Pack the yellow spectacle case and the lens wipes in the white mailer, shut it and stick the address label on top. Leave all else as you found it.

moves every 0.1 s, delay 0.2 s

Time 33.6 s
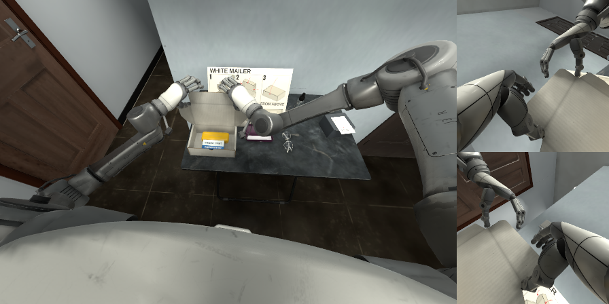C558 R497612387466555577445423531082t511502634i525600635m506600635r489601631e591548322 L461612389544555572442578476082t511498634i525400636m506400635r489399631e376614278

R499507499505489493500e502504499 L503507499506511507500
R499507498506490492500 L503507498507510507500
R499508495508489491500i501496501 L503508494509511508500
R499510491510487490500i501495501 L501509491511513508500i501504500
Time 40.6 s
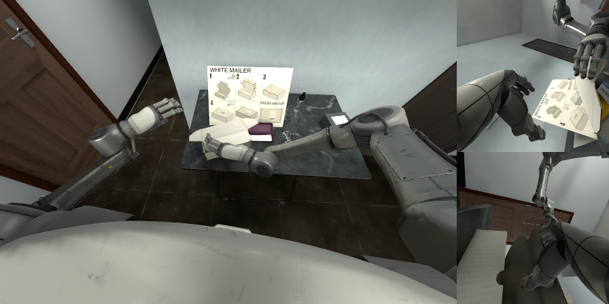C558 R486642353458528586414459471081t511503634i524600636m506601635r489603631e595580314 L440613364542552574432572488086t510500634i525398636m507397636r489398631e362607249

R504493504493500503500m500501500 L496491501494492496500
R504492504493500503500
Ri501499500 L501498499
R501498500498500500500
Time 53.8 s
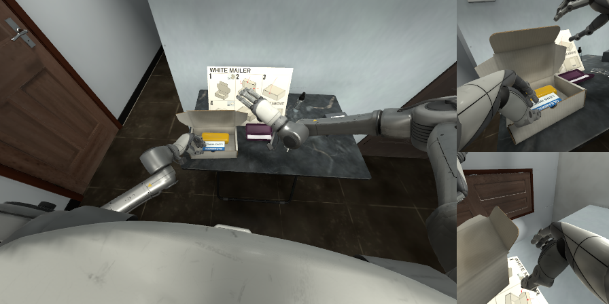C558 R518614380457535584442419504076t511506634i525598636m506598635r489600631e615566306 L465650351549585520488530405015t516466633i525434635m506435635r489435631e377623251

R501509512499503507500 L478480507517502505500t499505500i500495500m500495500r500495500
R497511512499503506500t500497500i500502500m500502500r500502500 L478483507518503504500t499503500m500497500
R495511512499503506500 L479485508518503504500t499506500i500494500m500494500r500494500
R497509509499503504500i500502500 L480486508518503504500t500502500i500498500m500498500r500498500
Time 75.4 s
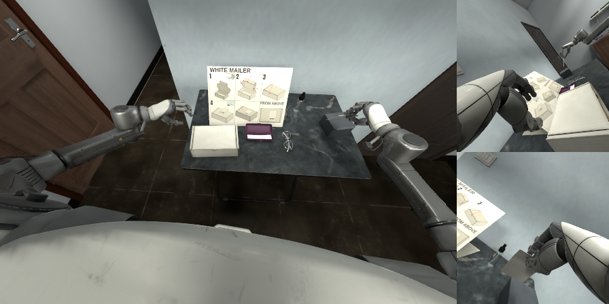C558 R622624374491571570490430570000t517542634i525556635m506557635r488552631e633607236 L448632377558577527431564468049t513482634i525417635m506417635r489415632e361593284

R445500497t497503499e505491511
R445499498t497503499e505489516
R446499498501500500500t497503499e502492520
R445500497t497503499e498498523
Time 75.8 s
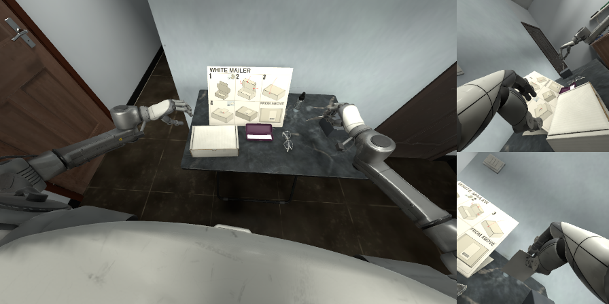C558 R599624374491571570491429570000t517542634i525556635m506557635r488552631e635603240 L448633377558577527431564468049t513482634i525417635m506417635r489415632e361593284

R445500497t497503499e493503525
R445499497t497503499e488508526
R445499498499500500500t497503499
R445500497t497503499
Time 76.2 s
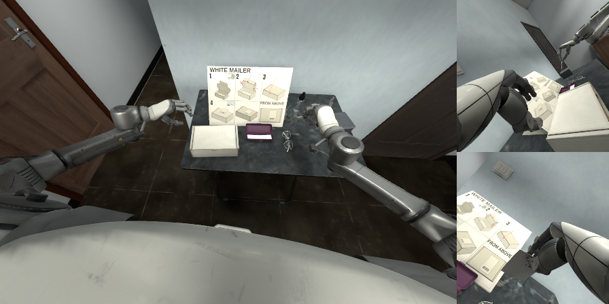C558 R575624373491570571492429570000t517542634i525556635m506557635r488552631e633604249 L448633377558577527431564468049t513482634i525417635m506417635r489415632e361593284

R445500497500500500500t497503499e475518527
R445500497t497503499e471519527
R446500498t497503499e468520526
R446501497500500500500t497503499e464520526
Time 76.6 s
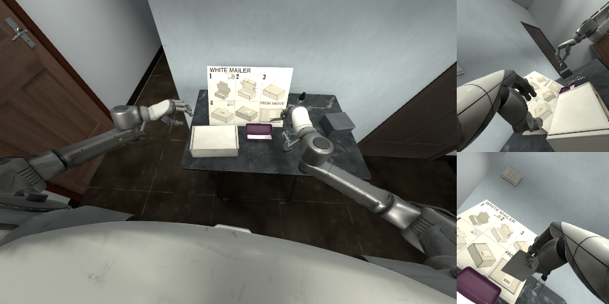C558 R552625372492571570492429570000t517542634i525556635m506557635r488552631e623612260 L448633377558577527431564468049t513482634i525417635m506417635r489415632e362593284

R446501497t497503499e461519525
R446500497500501500500t497503499e458519524
R446501497t497503499e456517522
R446502497t497503499e455515520
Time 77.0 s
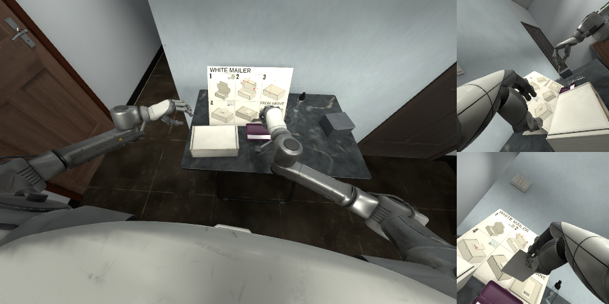C558 R529626372493571570493429570000t517542634i525556635m506557635r488552631e607620270 L448633377558577527431564468049t513482634i525417635m506417635r489415632e362593284

R446501498t497503499e454513518
R446502497t497503499e452511517
R446502497500500500500t497503499e452508516
R447502497t498503499e451506514
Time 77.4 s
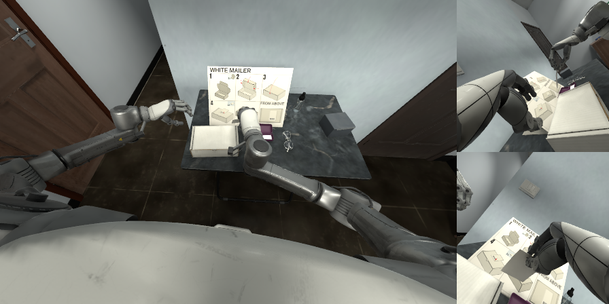C558 R506627371493571570493429570000t517542634i525556635m506557635r488552631e587627277 L448633377558577527431564468049t513482634i525417635m506417635r489415632e362593284

R446503497t499501500i500499500e450504512
R449503498500501500500t500499500i500501500m500501500e452502510
R467503498r500501500e468500507
R488500498t500499500i500501500m500502500r500502500
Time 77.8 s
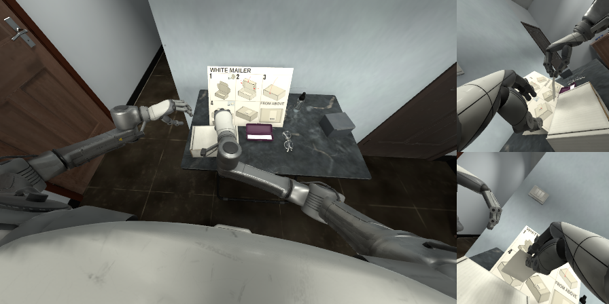C558 R483629371494571570493429570000t517542634i525556635m506557635r488552631e567629282 L449633377558577527431564468049t513482634i525417635m506417635r489415632e362593284

Rt500499500i500501500
hold
hold
hold
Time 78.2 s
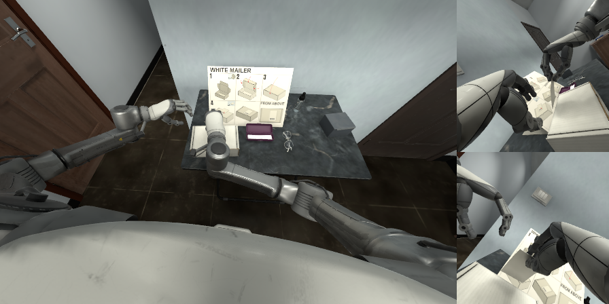C558 R480629370494571570493429570001t517541634i525557635m506559635r488554631e564628283 L449632377558577527431564468049t513482634i525417635m506417635r489415632e362592284

hold
R502500499
hold
hold
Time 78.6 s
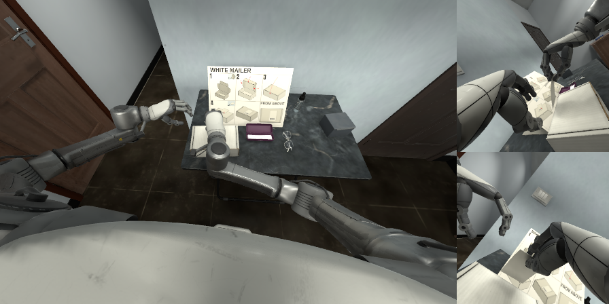C558 R480629371494571570493429570002t517540634i525557635m506559635r488554631e564628283 L449633377558577527431564468049t513482634i525417635m506417635r489415632e362593284

hold
R500507498500503500500 L508502503500499500500
R500516497500506500500 L516506507500498500500
R500520495500506499500 L523508511500498500500
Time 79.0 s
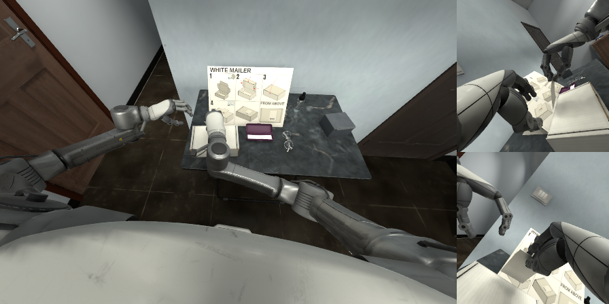C558 R480630371495571570495429571002t517540634i525557635m506559635r488554631e563629282 L450633378558577527431564467049t513482634i525417635m506417635r489415632e363593285

R500519492500504499500 L527507512
R501517489 L530508507
R502516487 L530509502
R502516486e503504493 L529510500501499501500
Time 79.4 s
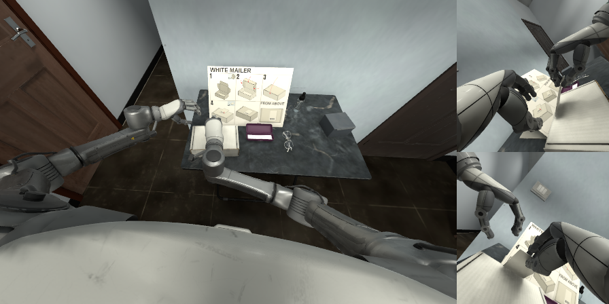C558 R480639368500571571498429571002t517540634i525557635m506559635r488554631e560632278 L460637382558577528431564466049t513482634i525417635m506417635r489415632e369598291

R501516487e503503494 L528510500
R501517489 L526510500
R501518490 L524510499
R501518490 L523512499
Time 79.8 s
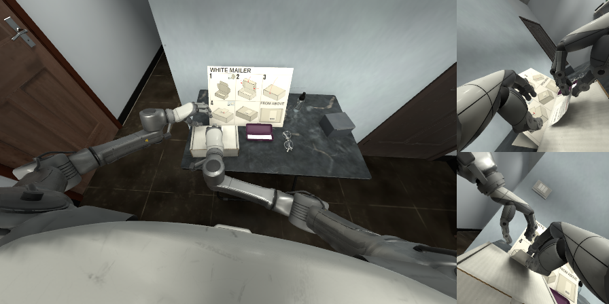C558 R480646363500571571498429571002t517540634i525557635m506559635r488554631e561634274 L472642383557577529431564466049t513482634i525417635m506417635r489415632e376603294

R501516491t500498499i500502500m500501500r500501500 L521513499
R501509494t500497499m500502500r500502500 L515514499
L508512499
Rt500497500 L503507499
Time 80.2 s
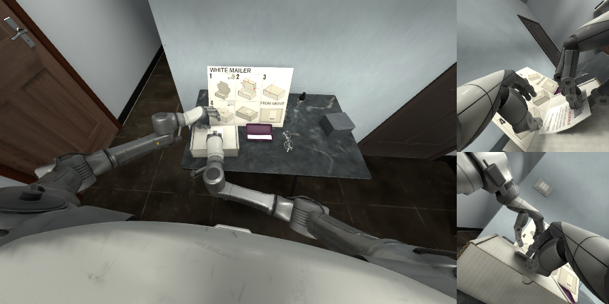C558 R480653360500571571498429571004t517539633i525559635m506560635r488555631e561635271 L480648383557577529431564466049t513482634i525417635m506417635r489415632e382609296

Rt500498501 L501503499500500500500
L501501499t499504501
hold
Lt499506501
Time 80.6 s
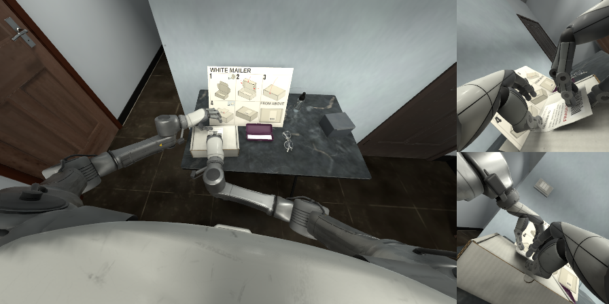C558 R480653360500571571498429571006t517538633i525559635m506561635r488556631e561635271 L481650383557577529431564466045t514478633i525417635m506417635r489415632e383610296

Rt499497501i500502500m500502500r500502500
R501498499 Lt499507500
R501497499t499494501i500505500m500504500r500504500 Lt499508500
R501497497t499493501i500506501m500504501r500508500 L501502499t499508501
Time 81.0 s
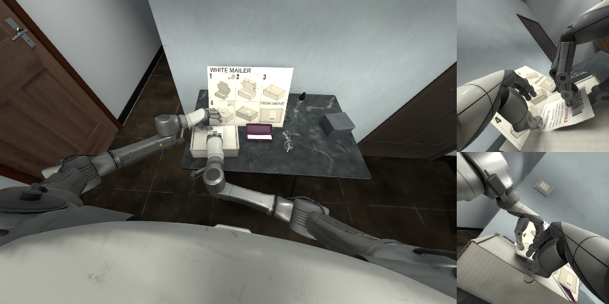C558 R480652360500571571498429571008t516537634i525561635m506562635r488557631e561635271 L481649383557577529431564466046t514479634i525417635m506417635r489415632e383610296

R501497494t499493501r500509500 Lt498509501
R501498489t499494500i500503500m500502500
R501499486 Lt498510501
R501499483t499496500e503503494 Lt498511501
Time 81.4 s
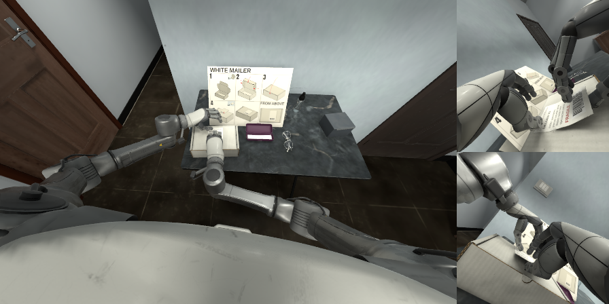C558 R480651357500571570498430571019t515532634i525566636m506566635r488567631e562636270 L481649383557577529431564466046t514479634i525417635m506417635r489415632e383610296

R503496479t499495500i500503500m500503500r500503500e506503492 L501502493
R508488473e511504487 L501502480t498512500
R515481472501498500500t500498500i500504500m500505500r500505500 L502502468
R525477481501496501500t500502500 L502503462t498513500
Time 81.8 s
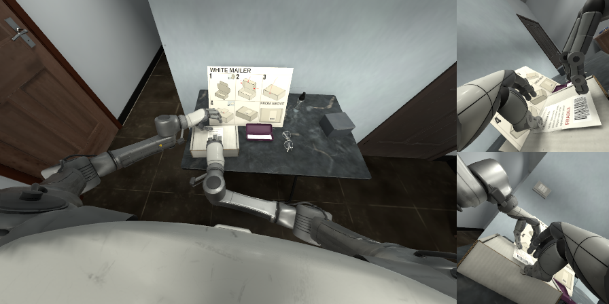C558 R482649348500571570498430571027t515526634i525569635m506569635r488569631e565638265 L481649380557577529431564466046t514479634i525417635m506417635r489415632e381610294

R534478492501494501500t500501500i500504500m500505500r500505500 L502503462
R538480502501492500500e551487504 L503503463t498512500
R539481506502491500500t500498500i500504500m500503500r500503500e554481507 L508503469
R539482507502491501500t499497500i500504500m500503500r500503500e554478505 L519503481
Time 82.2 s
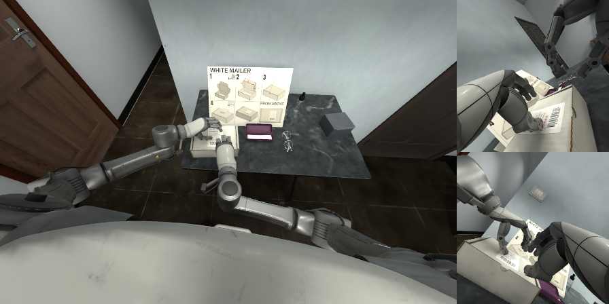C558 R494640344493570571492429570031t515527634i525573635m506574635r488575631e582635264 L481650366557577529431564466050t513483634i525417635m506417635r489415632e376612284

R540482507501491501500e553475502 L526503495
R540482507501491501500t499496500i500504500m500504500r500504500e552472501 L522503512
R540482507501491500500i500502500m500502500r500502500e551468499 L514503525t499508501
R539482508501491500500t499495500i500504500m500504500r500504500e548466496 L506503532t499507501
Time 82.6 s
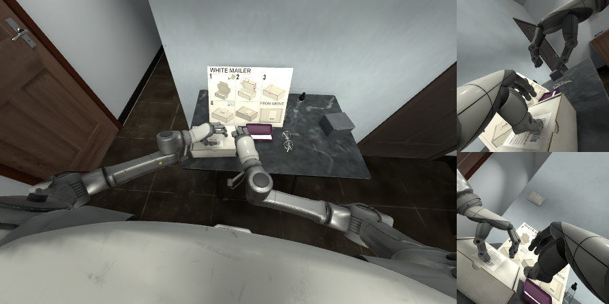C558 R510633348483569571484427567038t514524634i525578635m506578635r488579631e605625265 L489650364557577529431564466051t513484634i525417635m506417635r489415632e379613287

R539481507502491501500t500498500i500502500m500502500r500502500e546464493 L501502535
R539481507502491501500t499496500i500505500m500505500r500505500 L499502536
R533484505501492500500t500498500i500502500m500502500r500502500 L495497532
R518492503t499495500i500505500m500505500r500505500 L489485522
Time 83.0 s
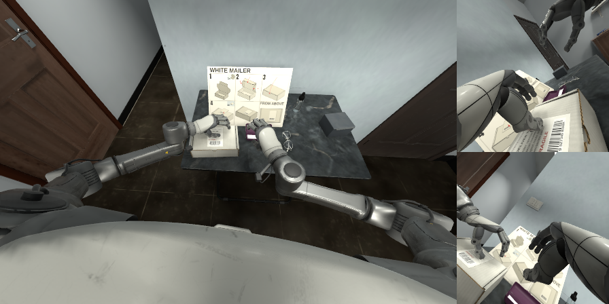C558 R526625350473567569475426562046t514520634i525582635m506582635r488583631e624610262 L491649377557577528431564466048t513481634i525417635m506417635r489415632e384612296

R505497500t500498500i500502500m500502500r500502500 L481473510t498511500i500497500m500498500r500498500
Rt499495500i500504500m500504500r500504500 L469467498t500501499e475479494
R499499498t500498500i500501500m500501500r500502500 L460468489t500497499i500495500m500495500r500496500
Rt499495500i500504500m500504500r500505500 L454473484
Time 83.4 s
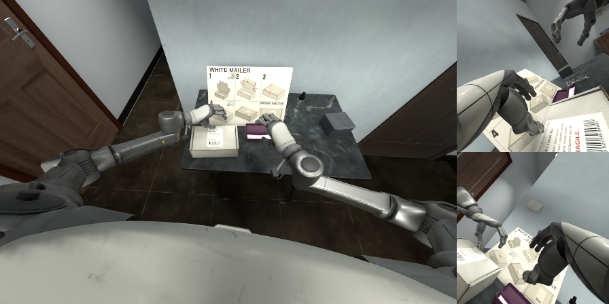C558 R530623351471567568473426562055t513516634i525586635m506586635r488587631e629605259 L483640382557577529431564465061t512492634i525415635m506415635r489414632e379604298

Rt500498500i500502500m500502500r500502500 L453476483t500501500i500495500m500494500r500495500
Rt499496500i500505500m500505500r500504500 L452478484m500496500
Rt500499500i500502500m500502500r500501500 L451478484t500501500m500498500
Rt499496500i500504500m500504500r500504500 L451477483t499503500i500496500m500496500r500496500
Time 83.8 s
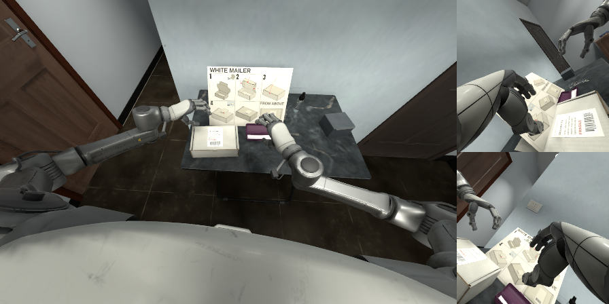C558 R530623351471567568473426562062t512512634i525590635m506590635r488591631e629606259 L463630376557577529431564466065t512490634i525409635m506409635r489409632e365595288

Rt499494500i500506500m500506500r500506500 L459480484m500497500
L478489491
hold
hold
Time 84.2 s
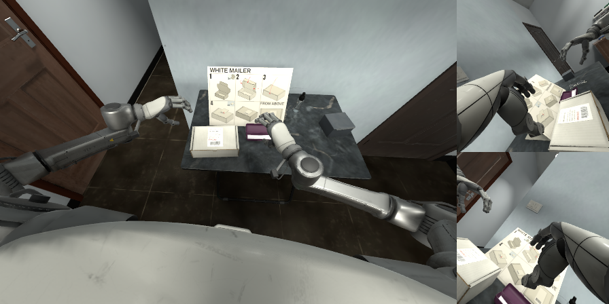C558 R531623351471567568473426561075t511506634i525596635m506597635r488597631e629606260 L447623371557577529431564466071t512492634i525405635m507406635r489405632e356586278

hold
hold
hold
hold
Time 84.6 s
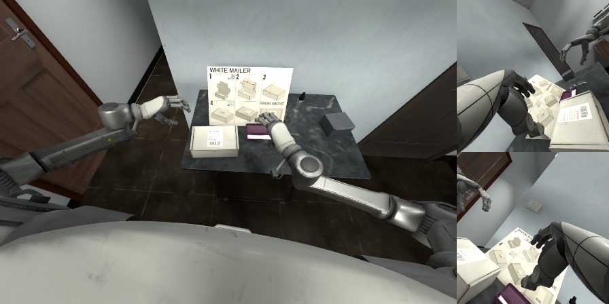C558 R530623351471567568473426562076t511505634i525597635m506597635r488598631e629606259 L447623371557577529431564466071t512493634i525405635m507406635r489405632e356586278

L500499499
hold
hold
hold
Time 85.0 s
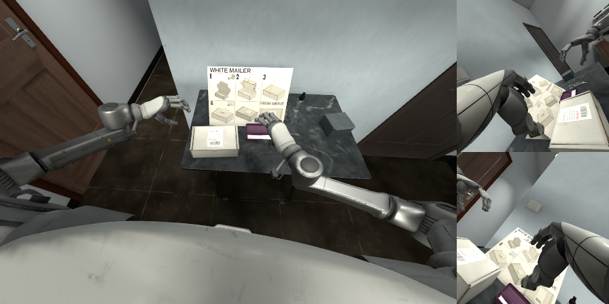C558 R530623351471567568473426562076t511505634i525597635m506597635r488598631e629606259 L447623371557577529431564466071t512493634i525405635m507406635r489405632e356586278

hold
hold
hold
hold
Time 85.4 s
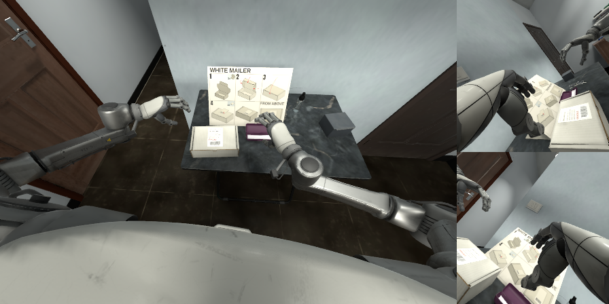C558 R530623351471567568473426562076t511505634i525597635m506597635r488598631e629606259 L447623371557577529431564466071t512493634i525405635m507406635r489405632e356586278

done
